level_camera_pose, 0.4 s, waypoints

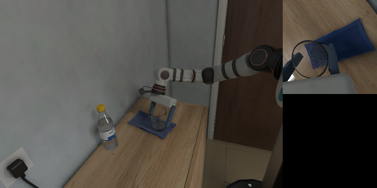R -11 496 676, -36 87 -35, -69 1 72, 96. Camera 556, -6 48 88, 99 12 0
R497624419464587465431501572096

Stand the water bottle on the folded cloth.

R496611420464586465431501572096
